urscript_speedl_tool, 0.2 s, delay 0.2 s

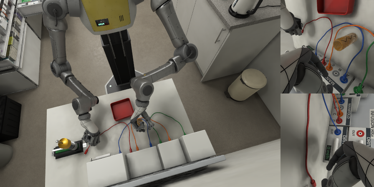R -333 885 127, -36 59 -72, 88 -3 -47, 11, tips 16 31 122, 18 71 124, 7 47 80, -11 44 72. L -4 792 179, 48 53 -70, 85 -48 22, 9, tips 17 -33 122, 18 -70 124, 7 -47 80, -11 -43 71. Base. Camera 1811, -4 90 44, 100 5 0

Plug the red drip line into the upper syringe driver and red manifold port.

speedl(in_tool([0.002, -0.003, 0.001, 0.02, 0.02, 0.02]), a=5) # right
rq_move(228) # right
set_thumb([0.000, 0.000, 0.000]) # right
set_index([0.000, 0.000, 0.000]) # right
set_middle([0.000, 0.000, 0.000]) # right
set_ring([0.000, 0.000, 0.000]) # right
speedl(in_tool([0.000, 0.000, 0.000, 0.00, 0.00, 0.00]), a=5) # left
rq_move(232) # left
set_thumb([0.000, 0.000, 0.000]) # left
set_index([0.000, 0.000, 0.000]) # left
set_middle([0.000, 0.000, 0.000]) # left
set_ring([0.000, 0.000, 0.000]) # left
set_base([0.000, 0.000, 0.00])
